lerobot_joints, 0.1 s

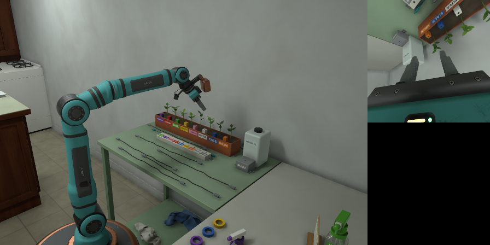R joints 5 -5 90 -12 61 21, 712 -102 305, 54 -23 -81, 41 91 1, 49. Base. Camera -296 -1232 816, 57 73 -37, 79 -61 1
{"j1.pos": 5.5, "j2.pos": -5.4, "j3.pos": 90.4, "j4.pos": -11.8, "j5.pos": 60.9, "j6.pos": 21.4, "grip.pos": 44, "forward.pos": 0.0, "left.pos": 0.0, "turn_left.pos": 0.0}

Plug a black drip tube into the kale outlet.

{"j1.pos": 9.9, "j2.pos": -7.3, "j3.pos": 92.6, "j4.pos": -18.1, "j5.pos": 58.8, "j6.pos": 28.9, "grip.pos": 56, "forward.pos": 0.0, "left.pos": 0.0, "turn_left.pos": 0.0}
